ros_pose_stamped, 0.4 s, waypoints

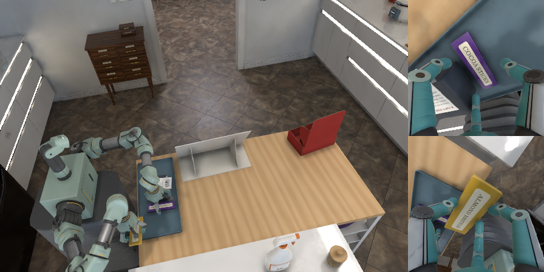R 335 -301 165, 0 0 -100, -100 -1 0, 52, tips 0 -45 147, 21 22 144, -19 19 144. L 444 -100 59, 1 11 -99, -4 -99 -11, 100, tips 0 58 147, 50 -29 147, -50 -29 147. Base. Camera 661 -933 1370, 5 69 -72, 99 -15 -8
right_pose: {position: {x: 0.3348, y: -0.3010, z: 0.1652}, orientation: {x: -0.710, y: 0.704, z: 0.001, w: 0.002}}
right_gripper: {position: 0.0524}
right_thumb: {thumb_x: 0.0000, thumb_y: -0.0450, thumb_z: 0.1466}
right_index: {index_x: 0.0213, index_y: 0.0217, index_z: 0.1442}
right_middle: {middle_x: -0.0191, middle_y: 0.0195, middle_z: 0.1438}
left_pose: {position: {x: 0.4436, y: -0.0997, z: 0.0590}, orientation: {x: -0.998, y: 0.020, z: -0.001, w: 0.054}}
left_gripper: {position: 0.1002}
left_thumb: {thumb_x: 0.0000, thumb_y: 0.0580, thumb_z: 0.1468}
left_index: {index_x: 0.0502, index_y: -0.0292, index_z: 0.1469}
left_middle: {middle_x: -0.0503, middle_y: -0.0291, middle_z: 0.1466}
base: {forward: 0.0000, left: 0.0000, turn_left: 0.000}

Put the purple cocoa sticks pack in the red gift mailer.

right_pose: {position: {x: 0.3345, y: -0.3009, z: 0.1656}, orientation: {x: -0.710, y: 0.704, z: 0.001, w: 0.002}}
right_gripper: {position: 0.0373}
right_thumb: {thumb_x: 0.0000, thumb_y: -0.0228, thumb_z: 0.1416}
right_index: {index_x: 0.0162, index_y: 0.0058, index_z: 0.1402}
right_middle: {middle_x: -0.0161, middle_y: 0.0075, middle_z: 0.1408}
left_pose: {position: {x: 0.4428, y: -0.1000, z: 0.0256}, orientation: {x: -0.999, y: 0.020, z: 0.000, w: 0.048}}
left_gripper: {position: 0.1007}
left_thumb: {thumb_x: 0.0000, thumb_y: 0.0583, thumb_z: 0.1468}
left_index: {index_x: 0.0506, index_y: -0.0293, index_z: 0.1469}
left_middle: {middle_x: -0.0507, middle_y: -0.0292, middle_z: 0.1466}
base: {forward: 0.0000, left: -0.0001, turn_left: 0.000}
